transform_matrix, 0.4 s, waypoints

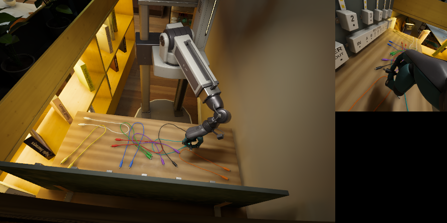R 587 23 111, 37 -8 -92, -20 -98 1, 0, tips 17 37 104, 20 57 104, 7 33 70, -8 28 64, -17 31 56. Base. Camera 907 -211 899, -57 15 -81, 12 99 9
matrix: 0.906 -0.199 0.373 0.587 -0.182 -0.980 -0.081 0.023 0.382 0.006 -0.924 0.111; gripper: 0.000; thumb: 0.017 0.037 0.104; index: 0.020 0.057 0.104; middle: 0.007 0.033 0.070; ring: -0.008 0.028 0.064; little: -0.017 0.031 0.056
base: 0.000 0.000 0.000

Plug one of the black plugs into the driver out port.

matrix: 0.893 -0.191 0.407 0.636 -0.202 -0.979 -0.016 0.097 0.402 -0.068 -0.913 0.105; thumb: 0.019 0.052 0.095; index: 0.022 0.043 0.094; ring: -0.008 0.028 0.063; little: -0.016 0.031 0.057
